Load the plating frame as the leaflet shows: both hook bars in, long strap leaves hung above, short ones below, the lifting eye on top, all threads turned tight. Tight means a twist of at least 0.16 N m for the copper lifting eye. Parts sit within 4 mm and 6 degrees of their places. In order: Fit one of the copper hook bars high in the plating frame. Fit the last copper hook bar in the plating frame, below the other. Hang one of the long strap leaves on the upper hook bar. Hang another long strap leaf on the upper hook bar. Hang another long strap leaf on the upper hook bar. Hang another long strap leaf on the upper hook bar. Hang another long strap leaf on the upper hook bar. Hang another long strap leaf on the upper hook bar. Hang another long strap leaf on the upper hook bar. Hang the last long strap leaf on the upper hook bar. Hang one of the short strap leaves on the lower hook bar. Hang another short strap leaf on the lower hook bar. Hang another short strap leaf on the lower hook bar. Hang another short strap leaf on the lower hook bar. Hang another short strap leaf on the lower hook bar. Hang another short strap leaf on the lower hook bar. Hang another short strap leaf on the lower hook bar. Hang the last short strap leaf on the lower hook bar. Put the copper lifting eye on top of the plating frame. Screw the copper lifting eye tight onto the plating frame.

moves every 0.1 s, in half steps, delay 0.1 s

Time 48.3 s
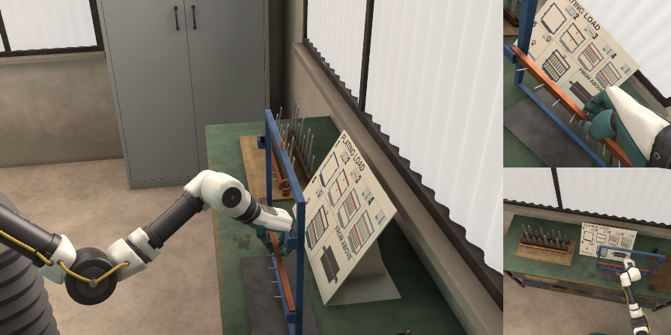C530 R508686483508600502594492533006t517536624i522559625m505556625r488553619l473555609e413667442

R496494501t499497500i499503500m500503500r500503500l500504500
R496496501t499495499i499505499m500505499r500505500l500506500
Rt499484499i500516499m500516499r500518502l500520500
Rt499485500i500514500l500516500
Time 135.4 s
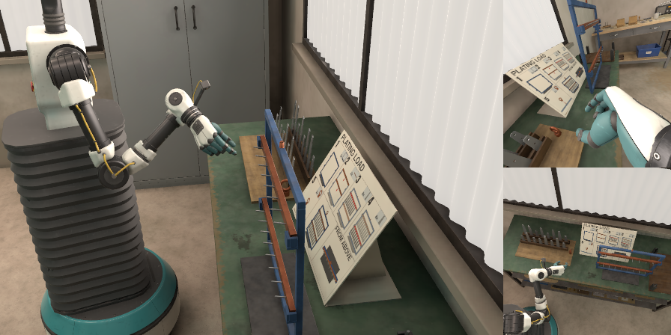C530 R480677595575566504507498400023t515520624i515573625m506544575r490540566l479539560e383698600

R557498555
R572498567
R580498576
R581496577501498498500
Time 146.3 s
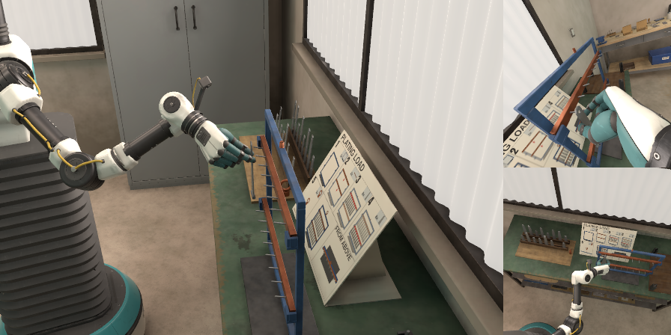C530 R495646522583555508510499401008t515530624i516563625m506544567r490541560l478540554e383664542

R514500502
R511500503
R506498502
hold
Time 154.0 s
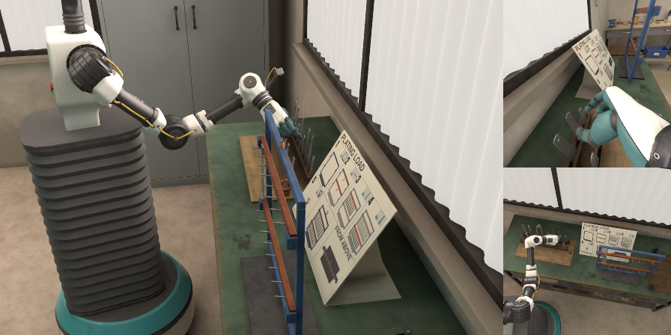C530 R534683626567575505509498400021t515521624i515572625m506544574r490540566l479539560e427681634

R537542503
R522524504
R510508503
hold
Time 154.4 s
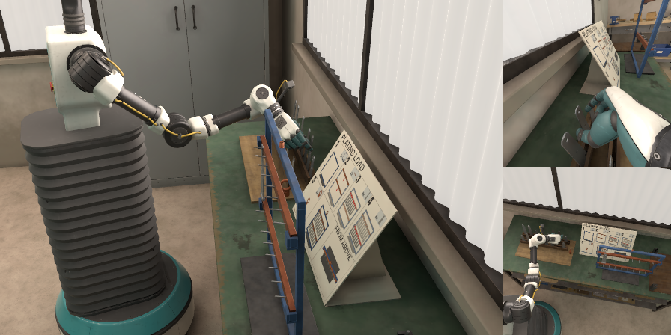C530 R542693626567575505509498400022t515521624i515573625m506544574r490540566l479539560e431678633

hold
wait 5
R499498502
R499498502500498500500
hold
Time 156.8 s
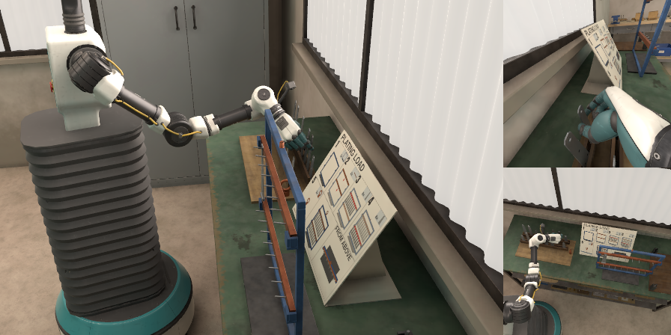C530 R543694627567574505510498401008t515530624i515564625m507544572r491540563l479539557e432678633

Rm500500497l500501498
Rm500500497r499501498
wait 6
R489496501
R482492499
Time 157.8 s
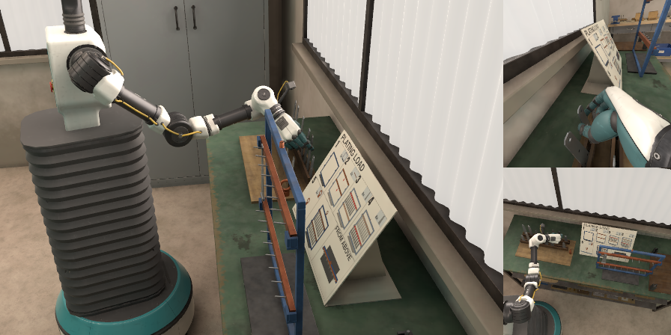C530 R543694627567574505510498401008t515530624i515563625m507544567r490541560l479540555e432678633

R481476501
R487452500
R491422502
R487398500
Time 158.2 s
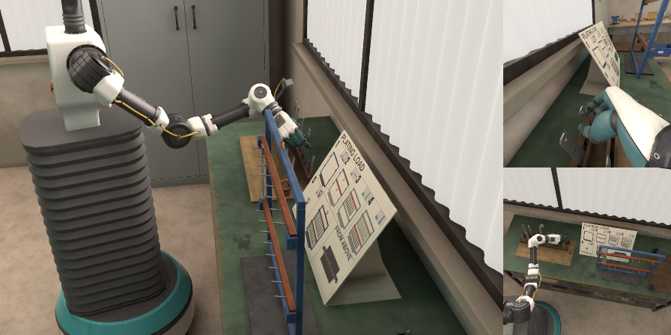C530 R540690626566575506510498401008t515530624i515563625m507544567r490541560l479540555e430679633

R479382500
R471376498
R466378488501500498500
R467386471501500496500
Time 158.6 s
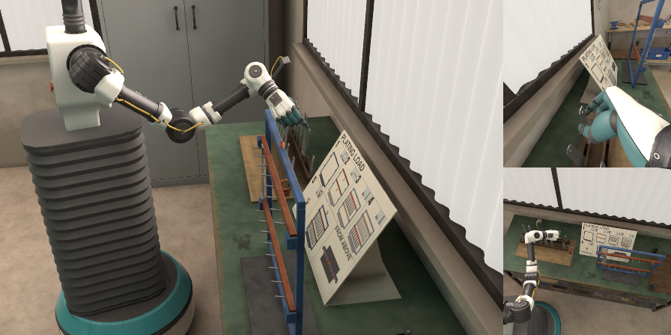C530 R537669626567574506510498401008t515530624i515563625m507544567r490541560l479540555e434675636

R469416436500500492500
R470444403500500485500
R471466381501500484500
R472472377501500482500
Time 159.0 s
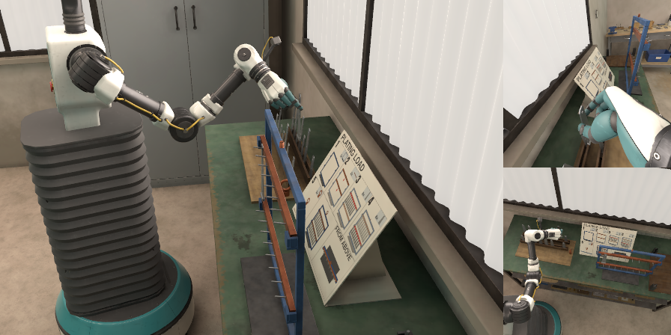C530 R531653615570571506510498401008t515530624i515563625m507544567r490541560l479540555e437674629

R472472379501502482500
R470474383501502484500
R472472385503500484500
R474476392502500486500t502506499r500501499l500501499
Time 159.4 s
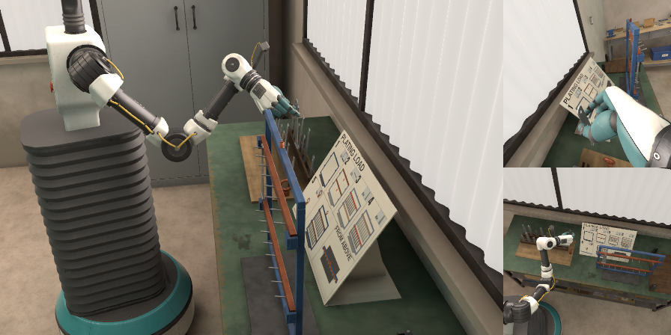C530 R527648591578562507510498400008t515530624i515563625m507544567r490541560l479540555e434679604

R478478414502500488500
R484484443500500492500
R491488474
R495494494
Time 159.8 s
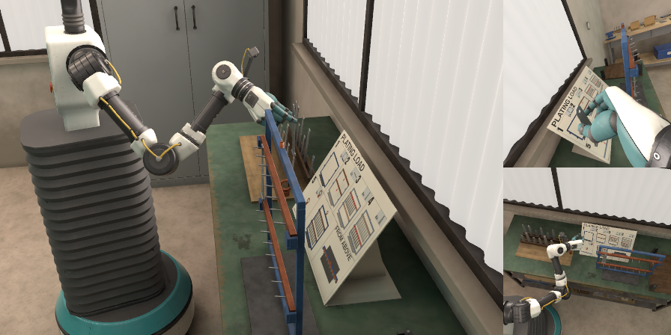C530 R523644573583555508510499401008t516530625i515563626m507544567r490542559l478541554e427675576

hold
hold
hold
hold
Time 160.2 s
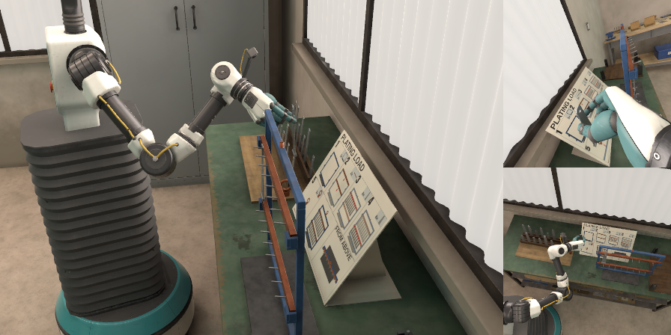C530 R523644572583555508510499401008t516530625i515563626m507544567r490542559l478541554e426675574

hold
B494498500
B484496500
B472493500
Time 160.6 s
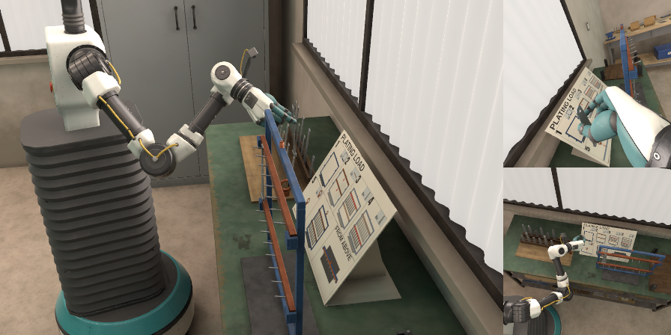C530 R523644572583555508510499401008t516530625i515563626m507544567r490542559l478541554e426675573

B461490500
B452487500
B446486500
B443486500
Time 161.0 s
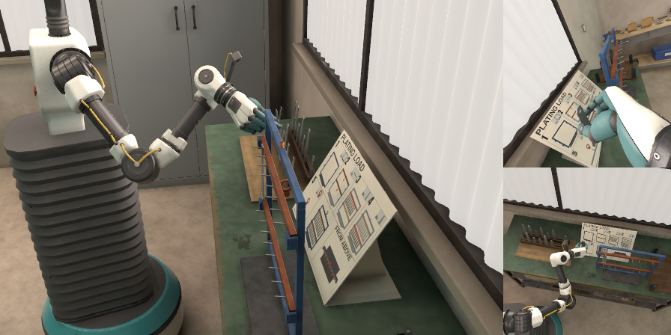C530 R509644563583555508510499401008t516530625i515563626m507544567r490542559l478541554e412674562

B441485500
B443485500
B447486500
B452488500
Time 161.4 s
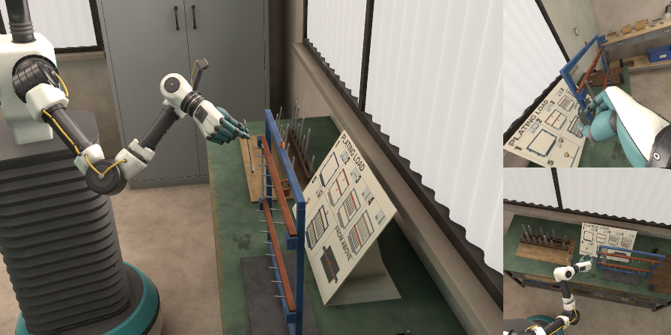C530 R488644548583555508510499401008t516530625i515563626m507544567r490542559l478541554e392675550

Rt500505498 B462490500
B472493500
B484496500
hold
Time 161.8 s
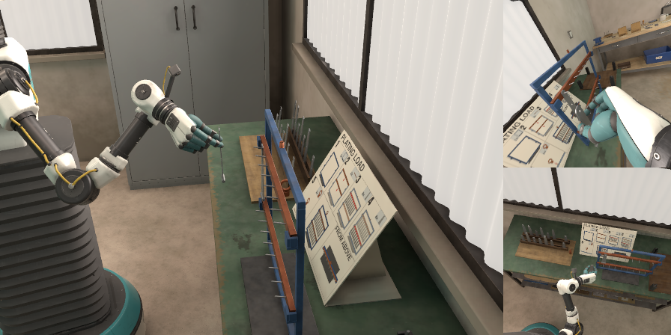C530 R473643538584554508510499401008t515530624i515563626m507544567r490542559l478541554e378675540

hold
hold
hold
hold
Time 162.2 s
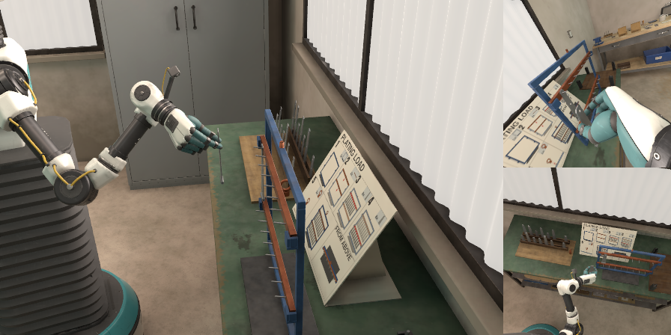C530 R473644538583555508510499401008t515530624i515563626m507544567r490542559l478541554e377675539

hold
hold
hold
R512496481499500502500
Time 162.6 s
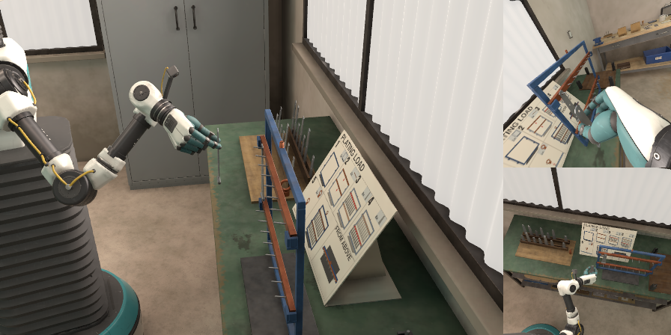C530 R473644537583555508510499401008t515530624i515563626m507544567r490542559l478541554e376675539

R526496456499500504500
R540494429498502506500
R549494414500502508500
R555494408499500510500
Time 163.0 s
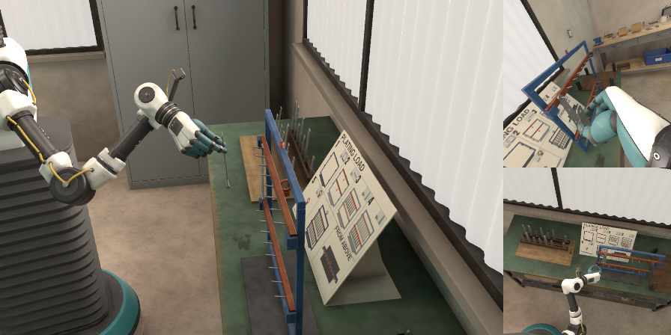C530 R478644530582557507510498401008t515530624i515563626m507544567r490542559l478541554e377670534

R556496412499500510500
R553500434
R550502459499502504500
R536502484
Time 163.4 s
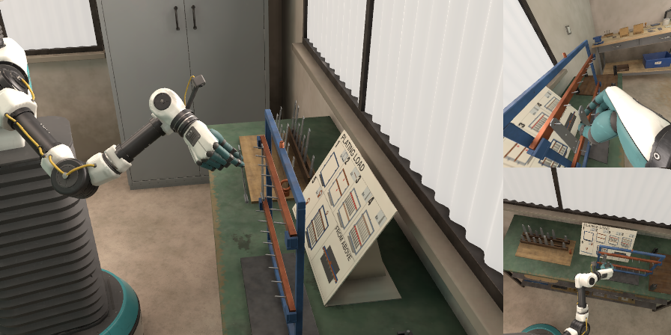C530 R489645513578562507510499400008t515530624i515563626m507544567r490542559l478541554e382662531

R520498498
hold
hold
hold
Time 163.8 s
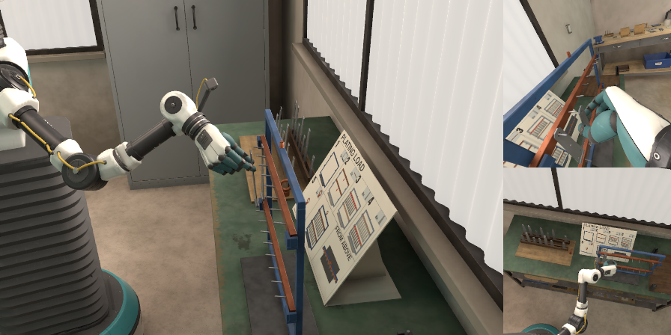C530 R494645511578563506509499400008t515530624i515563626m507544567r490542559l478541554e387661536

hold
hold
hold
hold
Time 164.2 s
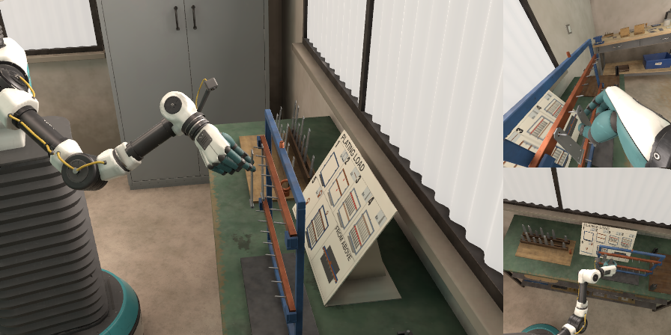C530 R494645511578563506509499400008t515530624i515563626m507544567r490542559l478541554e387661536

hold
hold
R496496501
hold
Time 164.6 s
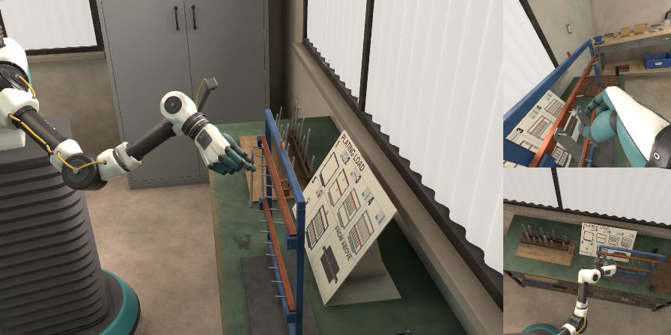C530 R494645511578563506509499400008t515530624i515563626m507544567r490542559l478541554e387661536

hold
hold
R501496502
R507498504500498500500
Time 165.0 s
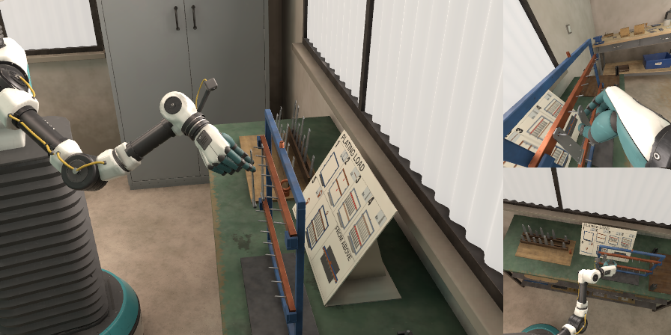C530 R494646511578563506509499400008t515530624i515563626m507544567r490542559l478541554e386661536

R513500504
R513500504
R511498503
R510498503
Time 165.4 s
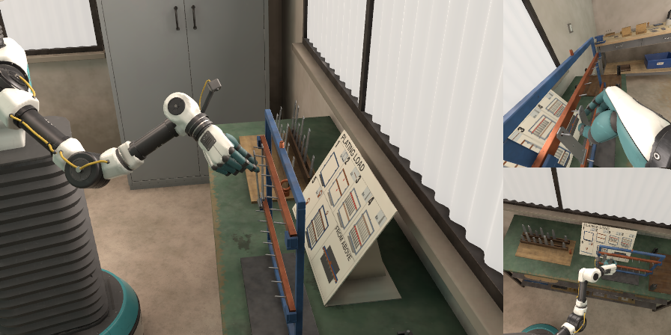C530 R497646511577563507510499401008t515530624i515563626m507544567r490542559l478541554e388661538

hold
R499496502499500498500
hold
hold
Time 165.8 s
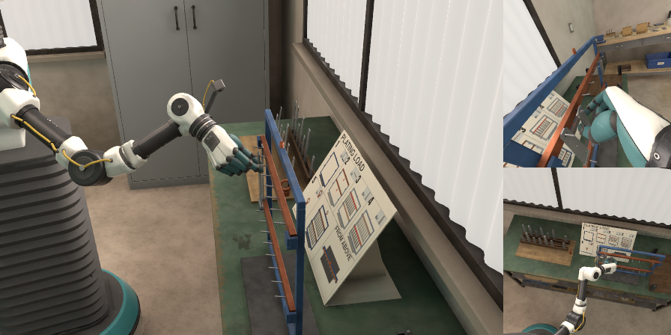C530 R498647512578563507510498401008t515530624i515563626m507544567r490542559l478541554e390660540

hold
hold
R508498502
R516502503
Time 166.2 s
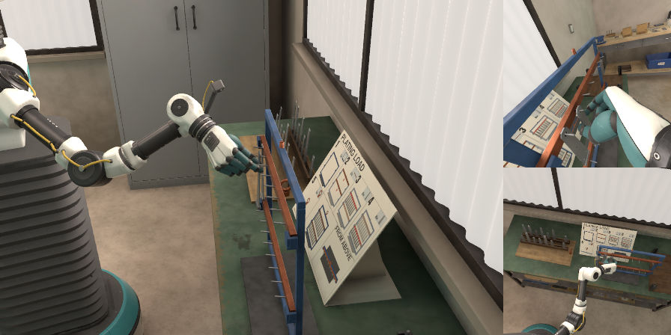C530 R498647512578562507510498401008t515530624i515563626m507544567r490542559l478541554e389661540

R513502504
hold
hold
hold
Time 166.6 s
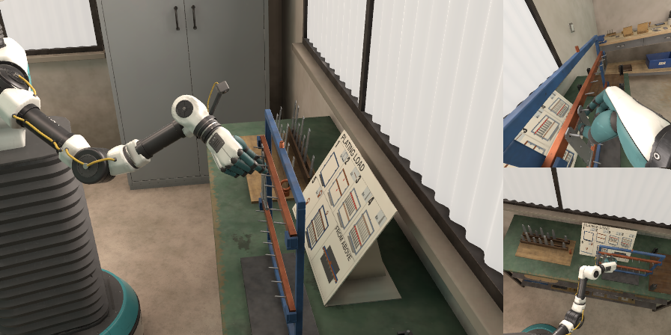C530 R501648512578562507510498401008t515530624i515563626m507544567r490542559l478541554e391660543

hold
R498496501t501504500i500496499
Rt500501500i500499500
Rt500499500i500501500
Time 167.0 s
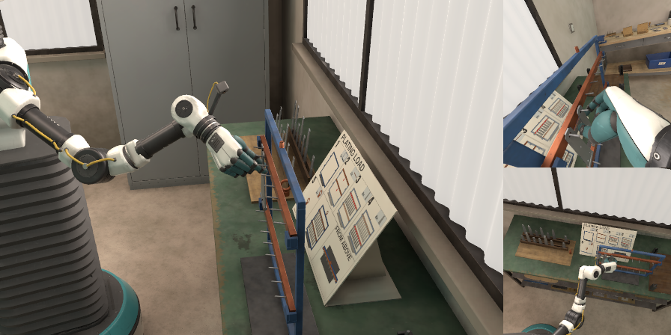C530 R501648512578562507510498401008t515530624i515563625m507544567r490542559l478541554e391660543

Rt500497500i500503500
Rt500495500i500505500
hold
Rt500498500m500500502r500500502l500499502
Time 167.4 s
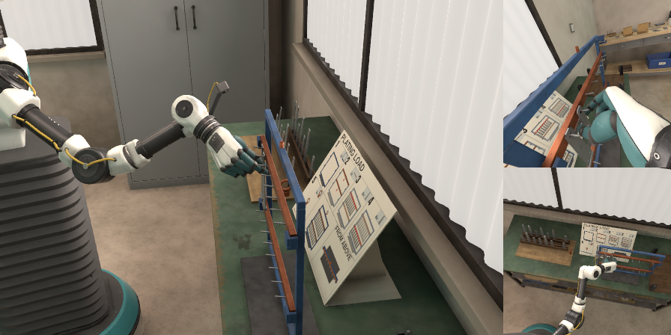C530 R501648512578562507510498401013t515527624i515566626m507544567r490542559l478541554e391660543

Rm500499504r500499505l501498503
R494496500m500498504
R475492499t500499500m500499504r500499504l501499503
R453488496r500500502l500500502
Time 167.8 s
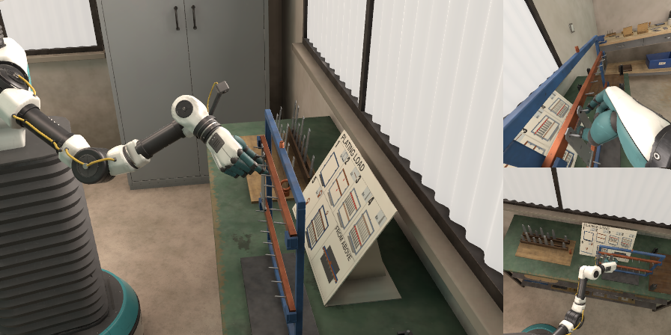C530 R501648512578562507510498401016t515525624i515569626m507543570r490541563l479539557e391660542

R433488501r500500502
R426492511m499501502l500500501
R443508545501500502500
R468522580
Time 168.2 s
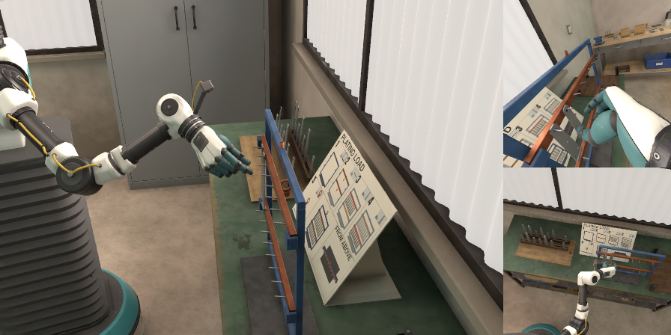C530 R492647511578562506510498400016t515524624i515569626m507542573r490540565l479539559e382662531

R484536608501500502500
R488538616499500502500
R488540616
R486538615499500502500
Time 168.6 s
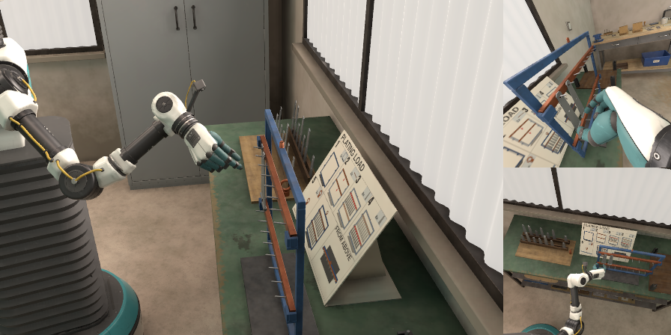C530 R485653529577563506510498400017t515524624i515570626m506543574r490540566l479539559e382672542

R485540614
R485540614
R486540615499500502500
R488540617
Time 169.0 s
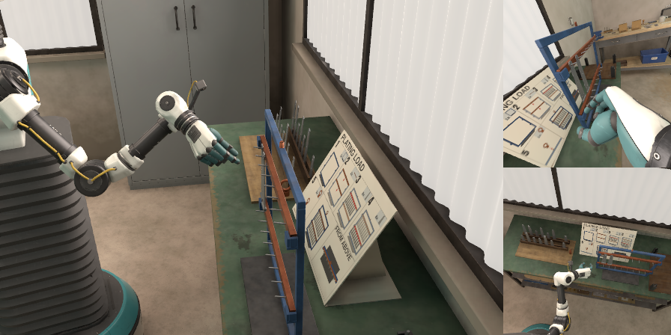C530 R483661551577564506509498400017t515524624i515570626m506543574r490540566l479539559e381681564

R486538615
R486538615500500500500
R486538611
R486538609501500502500
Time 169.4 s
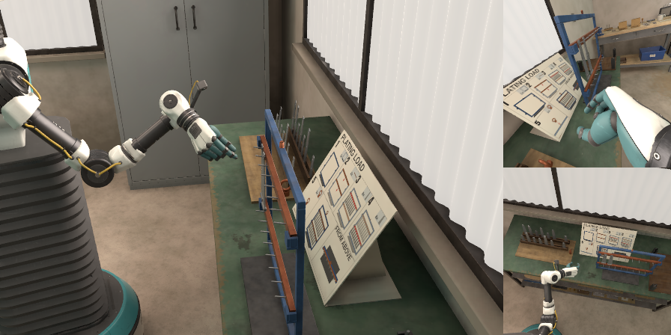C530 R481669574576565505509498400017t515524624i515570626m506543574r490540566l479539559e377685586

R489530586
R492518562
R495508532
hold
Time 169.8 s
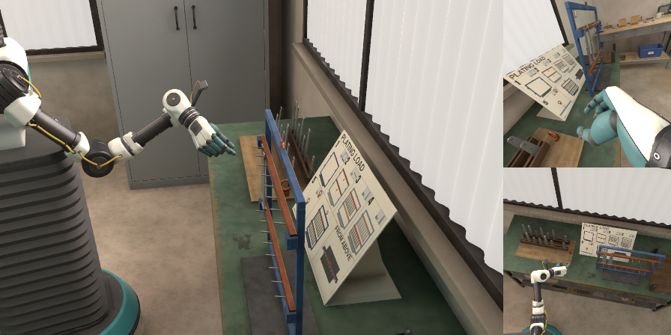C530 R479676591575566505509498400017t515524624i515570626m506543574r490540566l479539559e372685600

hold
hold
hold
hold
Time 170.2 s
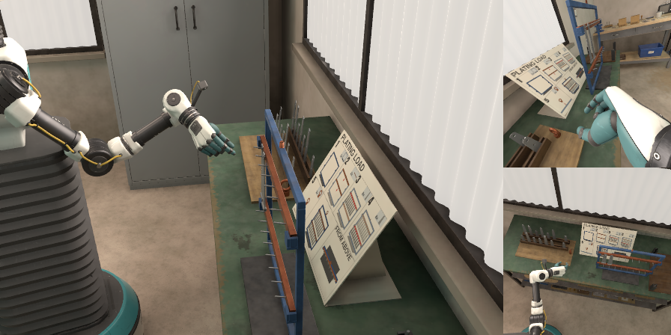C530 R479677593575566506509498400017t515524624i515570626m506543574r490540566l479539559e372685601

B504504500
B512511500
B521518500
B529525500
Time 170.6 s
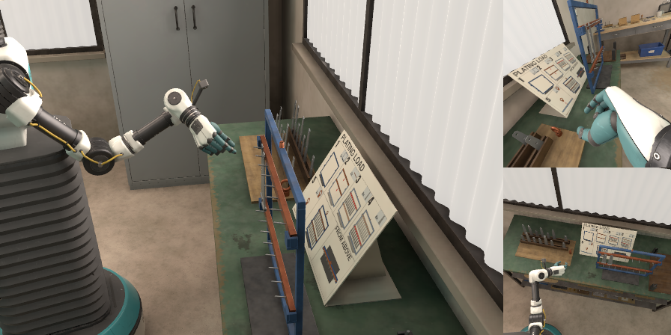C530 R480676595576565506509499400017t515524624i515570626m506543574r490540566l479539559e373685604

B536531500
B541536500
B544539500
B546540500
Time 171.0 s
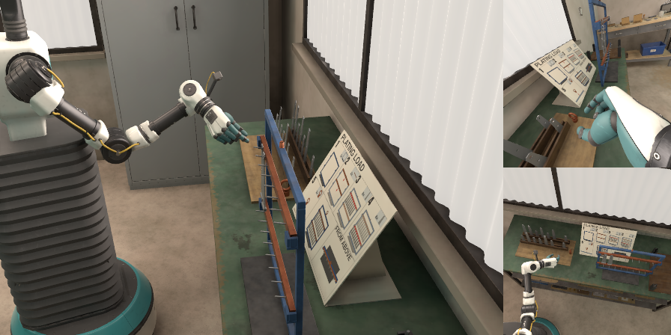C530 R491677615575566506509499400017t515524624i515570626m506543574r490540566l479539559e382685621

B546539500
B544538501
B540535501
B535530500
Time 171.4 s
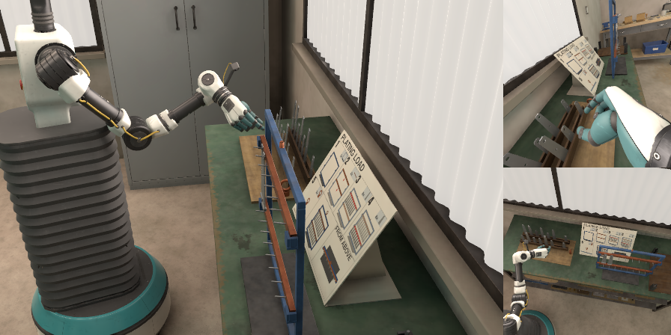C530 R503677638575566506509498400017t515524624i515570626m506543574r490540566l479539559e394685643

B527524500
B519517500
B511510500
hold
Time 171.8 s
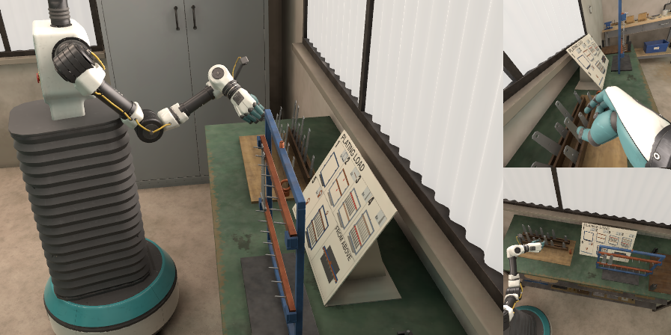C530 R510677650575566506509498400017t515524624i515570626m506543574r490540566l479539559e402685657

hold
hold
hold
hold
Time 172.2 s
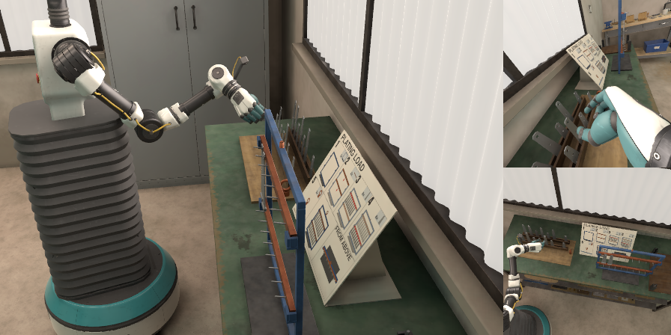C530 R509677650575565506509499400017t515524624i515570626m506543574r490540566l479539559e403685658

hold
hold
hold
hold
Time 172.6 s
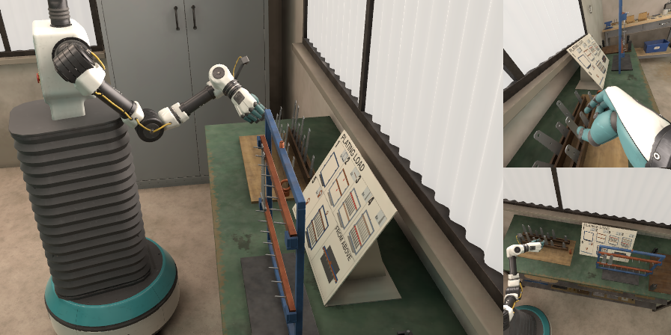C530 R510677650575566506509499400017t515524624i515570626m506543574r490540566l479539559e403685658

hold
hold
R508518500t501496500i500504500
R519540499
R538560499500502500500t500497500
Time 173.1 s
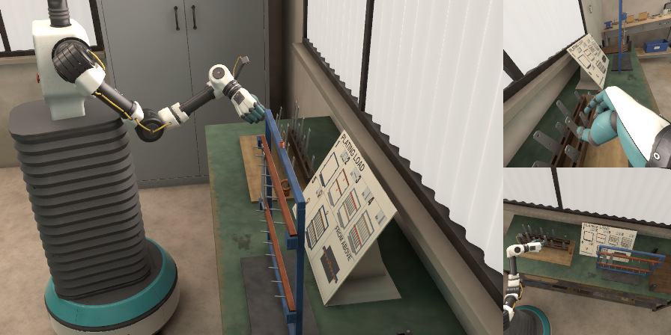C530 R510678650575565506509499400018t515523624i515570626m506543574r490540566l479539559e403685658

R552564499
R554556502
R543542502
R524522503
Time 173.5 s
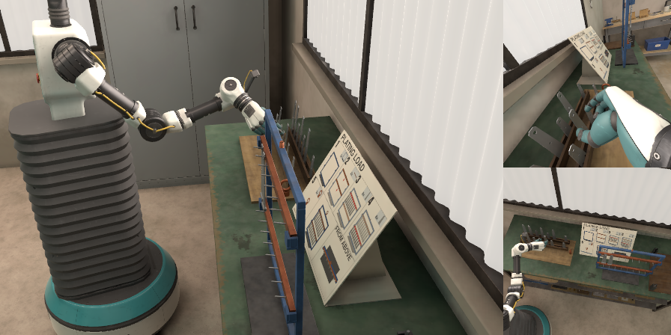C530 R518689650575566505508498400022t515521624i515573626m506543574r490540566l479539559e407683656

R510508503
R501500502
hold
hold
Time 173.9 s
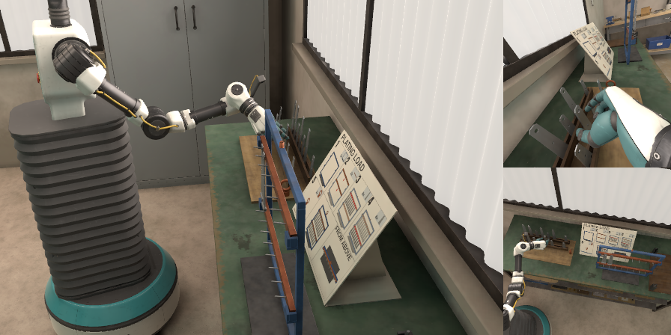C530 R523694650575566505508499400023t515521624i515573626m506543574r490540566l479539559e409681655

hold
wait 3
R498494501t500512500i500488500
R499494502498498499500t500506499i500494499m500500499r500500499
Rt500504500i500495499m500501500r500500501
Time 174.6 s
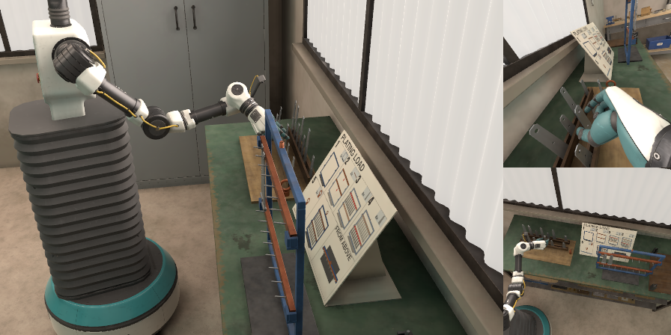C530 R524694650575566505508499400015t515526625i515568626m506543574r490540566l479539559e409681655

Rt500504500i500495500r500500501
Rt500503500i500496500m500500501
Rt500504500i500496500
Rt500503499i500496499r500500499
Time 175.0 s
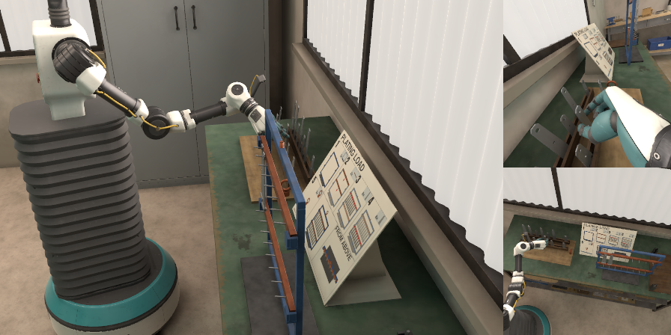C530 R524694650575566505509498400009t515529625i515564626m506544574r490540566l479539559e409681655

Rt500505498i500494498m500500497r500500497l500501498
Rl501500497
Rt501506499i501494499m500500497r500500497l501500497
Rm500500497r500500497l501501498
R494494500m500500497r500500497l500501498
R485494500t500506499m500500497
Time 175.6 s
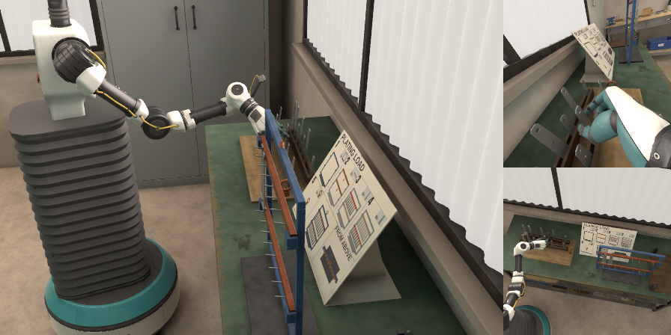C530 R524694650575566505509498400008t515530624i515563626m506544571r490540563l479539556e409681655

R481484501
R485466500m500500498r500501498l500500499
R489438501
R489410501
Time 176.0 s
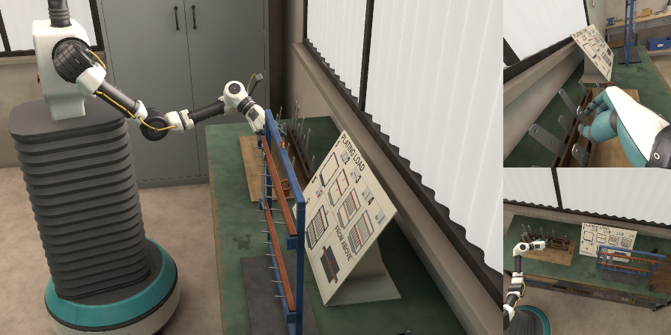C530 R521691650575566505509498400008t515530624i516563626m506544568r490540560l479540554e408682655

R481390501
R475380499
R471378493
R468378482
